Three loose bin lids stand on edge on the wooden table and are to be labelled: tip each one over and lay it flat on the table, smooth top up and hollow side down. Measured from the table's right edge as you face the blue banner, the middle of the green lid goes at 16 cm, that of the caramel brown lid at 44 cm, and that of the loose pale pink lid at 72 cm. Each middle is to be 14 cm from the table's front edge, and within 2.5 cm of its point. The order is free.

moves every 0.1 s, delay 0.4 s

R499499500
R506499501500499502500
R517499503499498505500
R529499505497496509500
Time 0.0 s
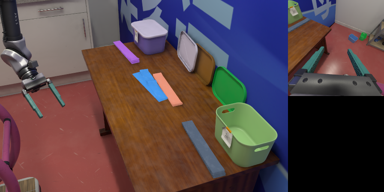C536 R416668456557559443429500430080e378533498

R539500507497494513500
R546501508497492514500
R550501508497489514500
R550501509498487514500
R550501510499486513500
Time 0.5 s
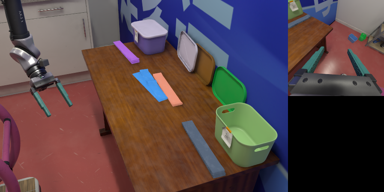C536 R425668457553563443432491427080e379532495

R550502510499484512500
R549502510499483510500
R549502509499482509500
R549503510499482507500
R549504510499482506500
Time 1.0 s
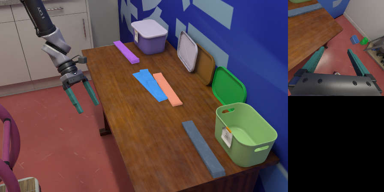C536 R451669462547573451453474416080e386532487

R548504511499481505500
R549504511499480503500
R549504510499480502500
R549505510499480501500
R549504510499481500500
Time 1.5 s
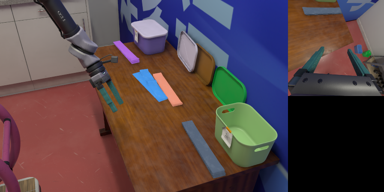C536 R478672466549580465486467407080e395537480

R550505511499481498500
R550505511499480497500
R550506511498480496500
R550506511498481495500e521532488
R550507512498482493500e520535492
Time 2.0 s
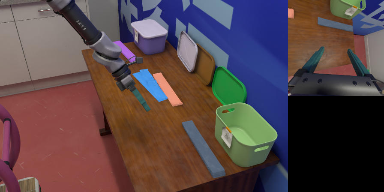C536 R504675471556581481520465409080e407547472

R550507511498482492500e519538494
R549507513497482492500e520541485
R548506512497483491500e521544473
R544505509498486490500e519544469
R537505508499488491500e515542473
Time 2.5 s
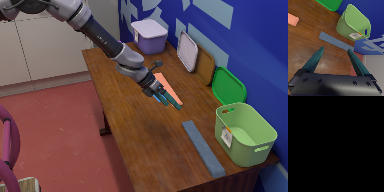C536 R531679476566575499546458422080e418562465

R529503507499490492500e511537479
R521502506499493494500
R512500505500496496500
hold
hold
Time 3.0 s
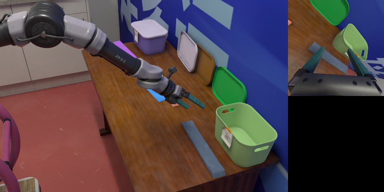C536 R552683481575565514558447438080e427584455

R499498501
hold
R505501503500499499500
R513505507501499497500
R519509509501500496500
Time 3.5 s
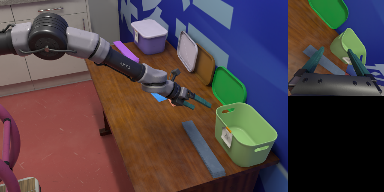C536 R557684481577562518558444441080e429592451

R523509508501500496500
R520507510501499496500
R513507508
R509508503
R505510504
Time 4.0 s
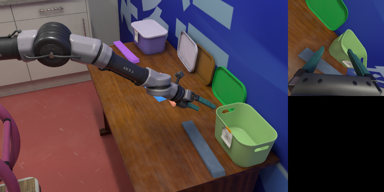C536 R563687483579559519557443440080e429600456

R501509503499500500500
R498504502499500502500
R496501501499500503500
R495500499499500504500
R493499499499500505500
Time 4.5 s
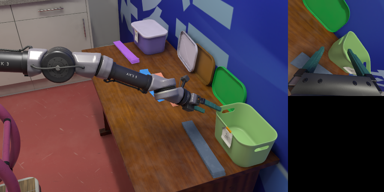C536 R569693486580557520556442441080e428622463

R492499500499500505500
R491499500499500505500
R489499500499500505500
R489499500499500503500
R492498501
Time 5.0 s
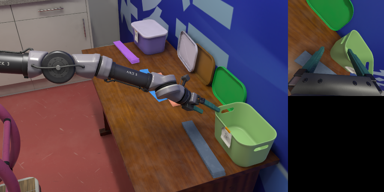C536 R568694486576563519560445442080e427625464

hold
hold
hold
hold
hold
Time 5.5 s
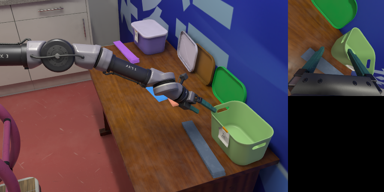C536 R564694486572566518563447443080e427616468

R498496501
hold
hold
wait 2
R500496502499499503500
R500496505498499505500
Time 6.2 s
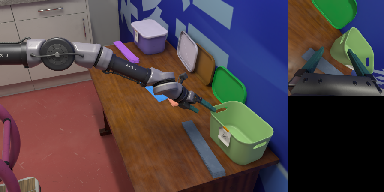C536 R563693487572567518563448443080e427615468

R500499509499499503500
R501500512500499498500
R500500512501499495500
R497500515502498493500
R492500517502498494500
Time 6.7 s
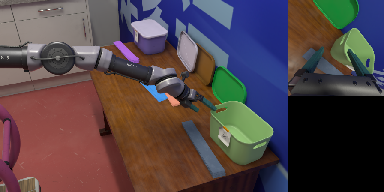C536 R564693487570570518565449444080e427619467

R488501519502498495500
R485499522501497497500
R483499522500497499500
R484498522500497500500
R486499518500498500500
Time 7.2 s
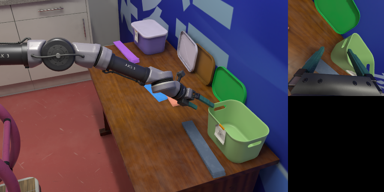C536 R563694495574563521563445445080e427616471

R492499509500498500500
R496499503
hold
hold
hold
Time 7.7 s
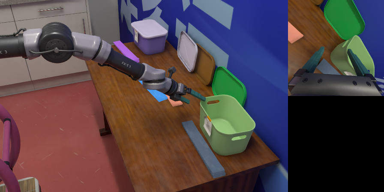C536 R556694506575562525564444447080e427605470

R499498500
R497500499
R493501499500501500500
R493499499502502500496
R497497501505503501500
R502496501509505501489
R505495503512507501500
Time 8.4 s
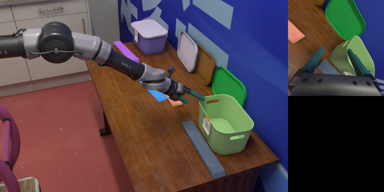C536 R556694506575562526564444447080e427605468

R508495500513508501491
R508495503514508500500
R508494502514508500493
R510493499515509501500
R509493503514509501493
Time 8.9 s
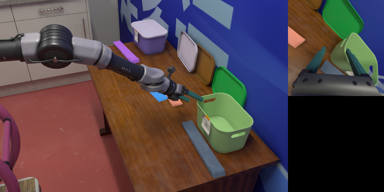C536 R556693506576559527560451437069e429605460

R509493502514509500500
R509493501514508500495
R508494501513507500500
R507494501511507500494
R506497500508506500500
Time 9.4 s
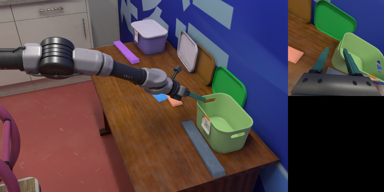C536 R560691507579554529551468420049e429613455

R505497500505503500500
R502498501503501500500
Re499498506
Re500495507
hold
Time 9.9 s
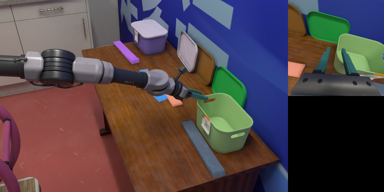C536 R565689507583548528538489408038e429621454

Re500496505
R500506495499501500486
R504509495
R505504500500500500500
R503495506
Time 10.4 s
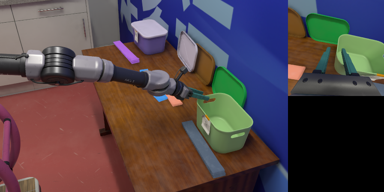C536 R566689507583547529537492408038e429621457

hold
R499498500500500500500
R499498499500500500476
R499498500
hold
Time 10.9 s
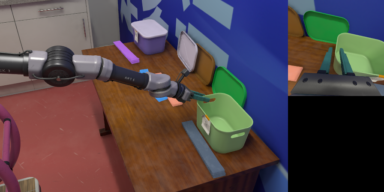C536 R568691506583547529537491407024e427626466

hold
R498495500
R498487500
R497479499
R495477500500497499500
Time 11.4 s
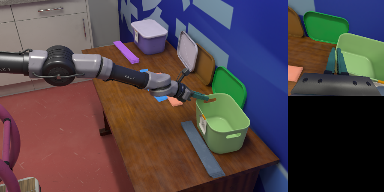C536 R568691506583547529537491407006e426625466

R493481501500493499500
R490488501500489500500
R487493501499486500500
R485495499499484499500
R484495499500483499500
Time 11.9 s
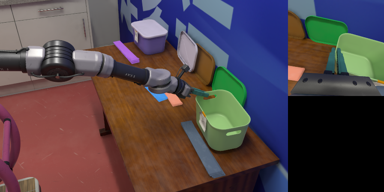C536 R567685506583547530538492408006e429617459

R484494499500483500500
R483494499499483500500
R483495498499483499500
R481496496500483500500
R477496494500483500500
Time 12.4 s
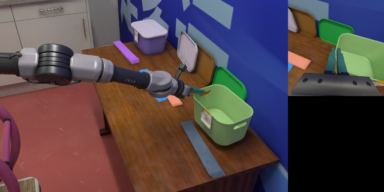C536 R561682506573546550559492420006e430613445

R472496485499486499500
R464499475499490499500
R458500468499493499500
R456501466499495499500
R456501467500495499500
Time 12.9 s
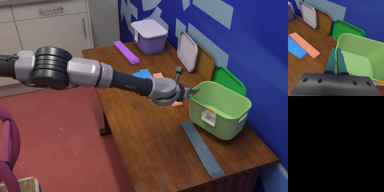C536 R551680505554547570581492442006e430612438

R456501466500495499500
R456502466499495499500
R456501466499495499500
R457501467500495500500
R459501467500495500500e478492461
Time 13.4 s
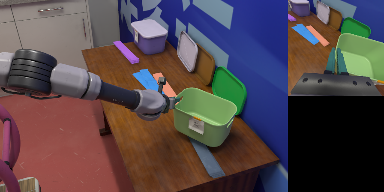C536 R531681490545547576588491453006e425600411

R462502470499496499500
R467501474499497499500
R474500480500497499500
R480500486500497499500
R487499491
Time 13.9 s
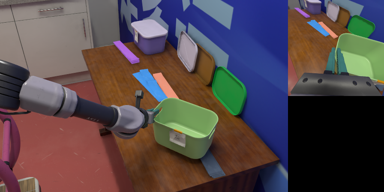C536 R509683472539547579592491461006e414593389

hold
hold
hold
R499499500
hold
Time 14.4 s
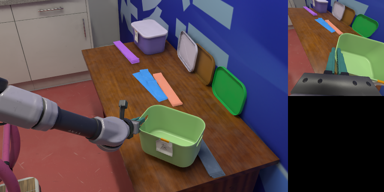C536 R496684463535547581593490465006e407591379

R499499500
R499499500
hold
hold
hold
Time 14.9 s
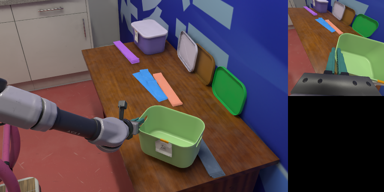C536 R496684462535547581593490465006e407591378

Re502496504
Re506487513
R499498501e510481521
Re512479526
Re512479528
R499498501499500499500e512480531
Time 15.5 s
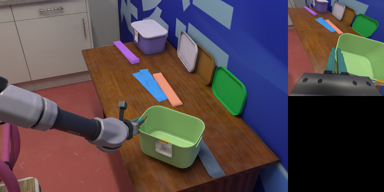C536 R496684462535547581593490465006e407590379

Re512482533
Re512484535
R499498500e512487537
Re511489538
Re511492539
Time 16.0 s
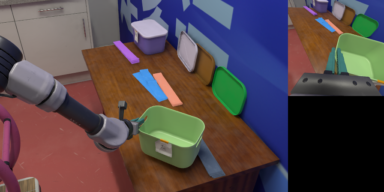C536 R496684462535547581593489465006e413580393

Re510495540
Re507498530
hold
hold
R499498500
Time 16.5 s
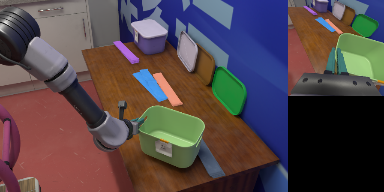C536 R496684462535547581593489465006e419573412

hold
hold
R497507500499500500500
R496515500498499500500
R495518500498499501500
R496515500498499501518
